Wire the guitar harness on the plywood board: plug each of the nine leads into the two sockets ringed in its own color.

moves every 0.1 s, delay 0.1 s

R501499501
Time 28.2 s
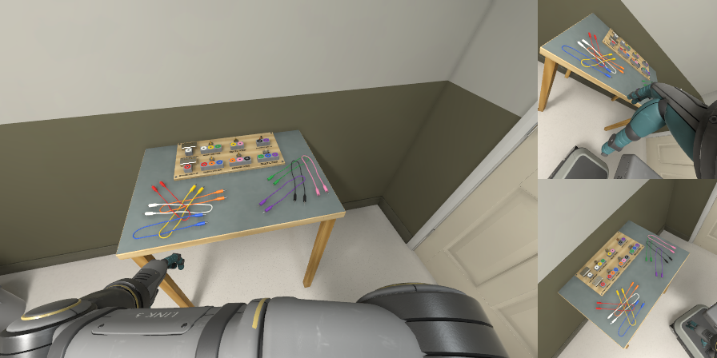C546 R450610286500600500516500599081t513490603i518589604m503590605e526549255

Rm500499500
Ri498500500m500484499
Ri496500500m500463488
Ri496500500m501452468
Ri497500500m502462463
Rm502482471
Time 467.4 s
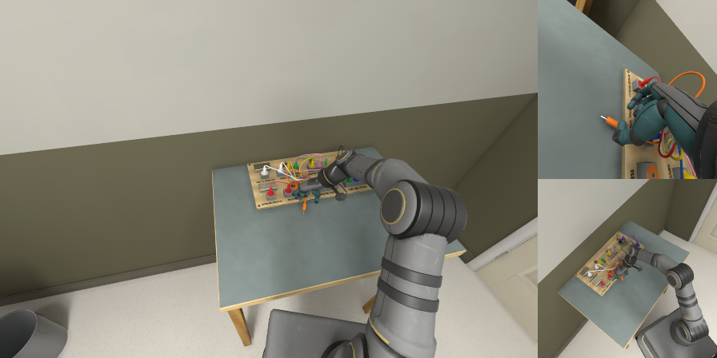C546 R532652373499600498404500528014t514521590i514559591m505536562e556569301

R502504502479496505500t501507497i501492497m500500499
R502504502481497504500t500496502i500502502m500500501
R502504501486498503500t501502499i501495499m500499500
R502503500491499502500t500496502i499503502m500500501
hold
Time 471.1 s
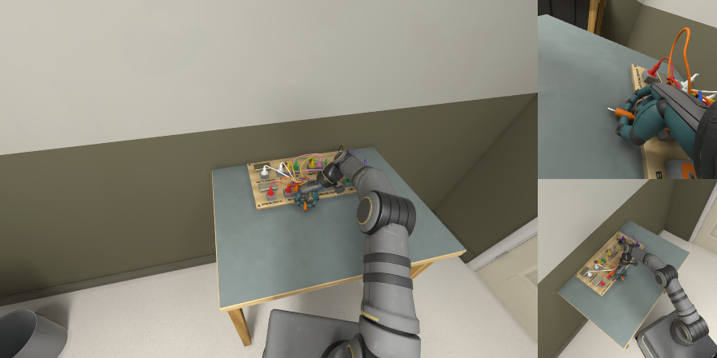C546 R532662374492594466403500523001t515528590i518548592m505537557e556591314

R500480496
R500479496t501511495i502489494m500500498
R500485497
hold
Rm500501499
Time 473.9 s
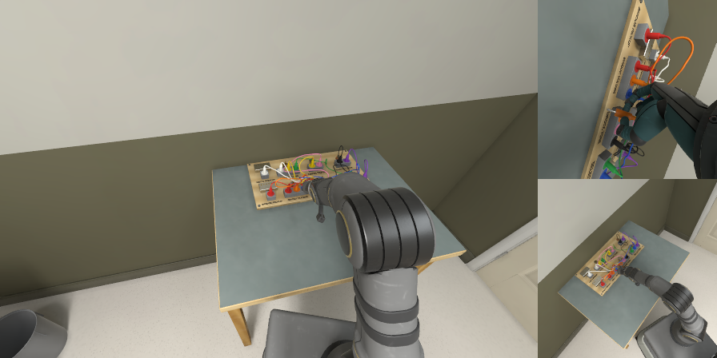C546 R544648380559567544428519567001t513528590i518547592m505538553e531556286

R511497506525482506500
R510497507522481509500
R511497511518482510500
R511497516514484510500
R506500525509489507500
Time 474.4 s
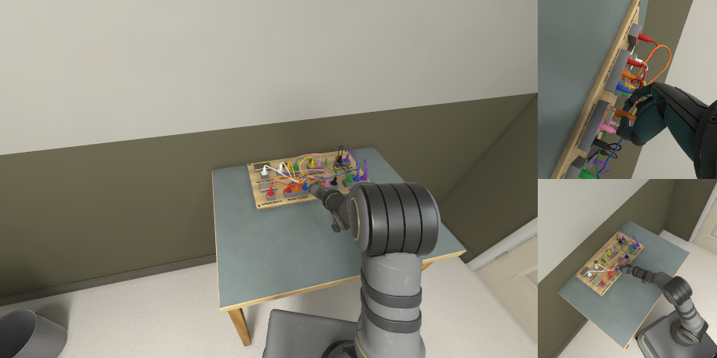C546 R548646384539549578413491549001t513528590i518547592m505538553e538560292

R500502531
R496502528
R497501520
R498500510
hold
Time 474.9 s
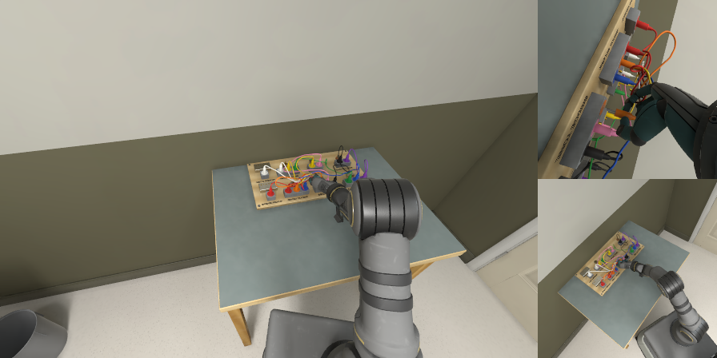C546 R548646395528544585410483539001t513528590i518546592m505538553e541567300

hold
hold
R501501500499501502500
R501503500499502503500
R501504500
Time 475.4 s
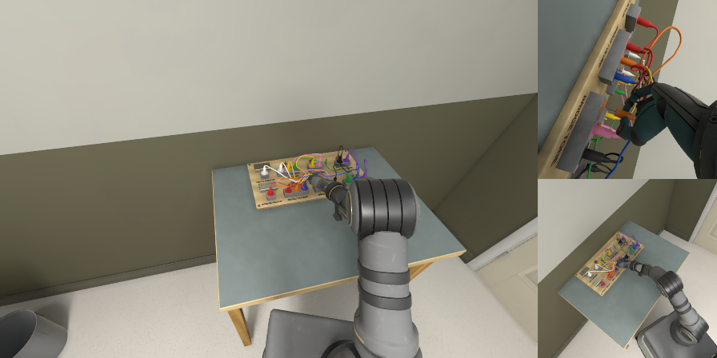C546 R548646396528545585410482539001t513528590i518546592m505538553e541567301

R500504500
R500504500
R500503500
R501503500
hold
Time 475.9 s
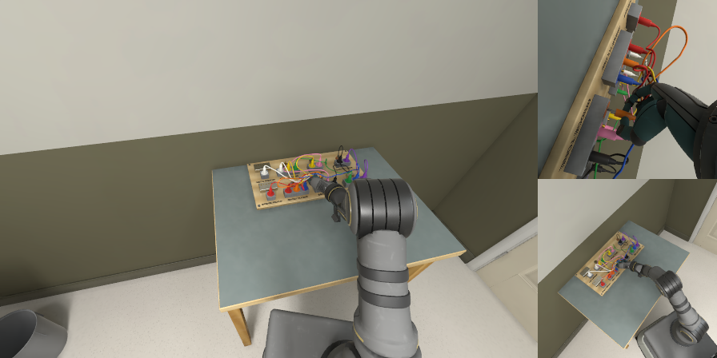C546 R548648396528546584411480541001t513528590i518546592m505538553e541568302

R501502500
hold
hold
R501499499
R501496500
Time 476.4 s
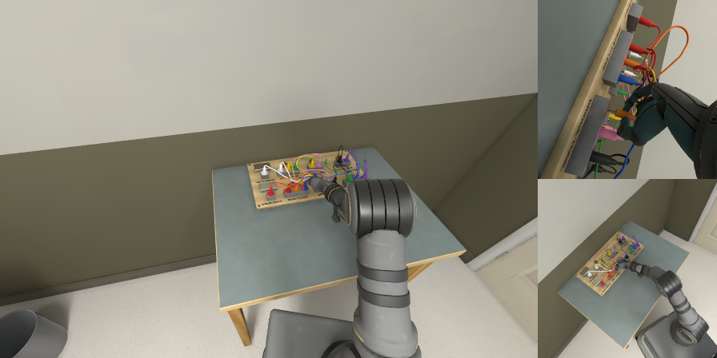C546 R548648396528546584411480540001t512528590i518547592m505538553e541568302

R501496501
R501497502
R501500502
hold
R500502501
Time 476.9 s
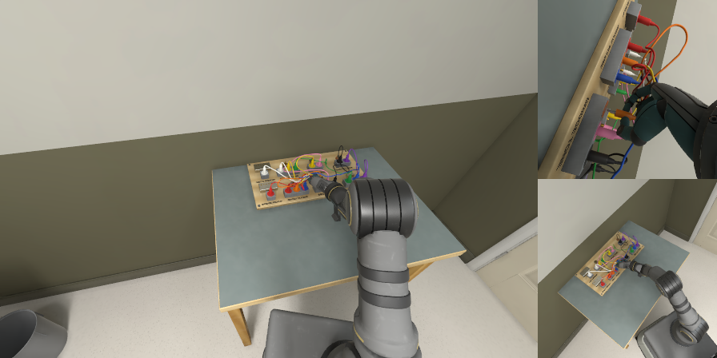C546 R548647396528546584411481541001t513528590i518546592m505538553e541568302

R500503500
R500503500
R501503500
hold
hold
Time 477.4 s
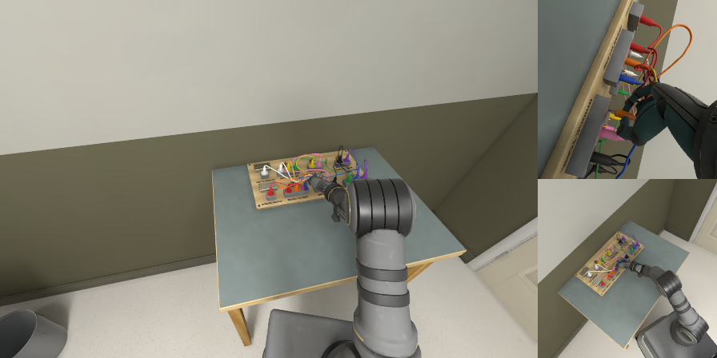C546 R548649397528546584411480540001t513528590i518546592m505538553e541569302

hold
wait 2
R501501499t504514493i500487492
R501502498t504521487i501481486
R501505498t505523485i502479484
R500507499i504479483
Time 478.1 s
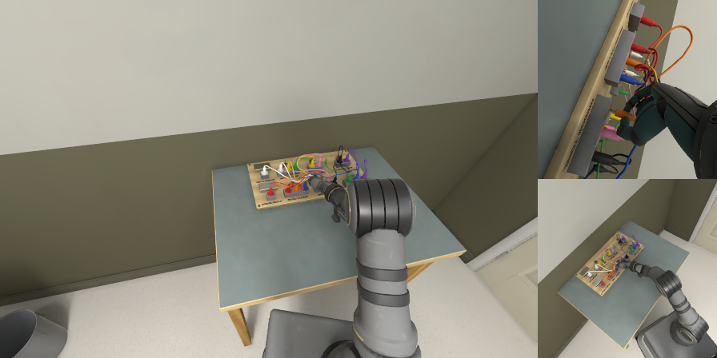C546 R548649396528546584411481541001t512528590i516546592m505538553e541569302

R501509500t506523485
R501509500
R502510500
R502512500
R502510500
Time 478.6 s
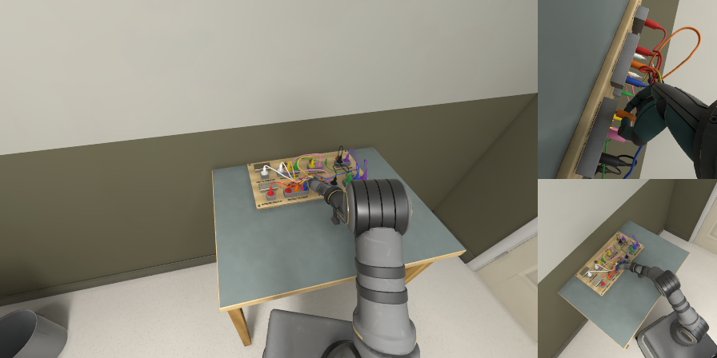C546 R548651396528545585411480540000t511529590i516546592m505538553e541570304

R502508500
R502504500
R502501500
hold
hold
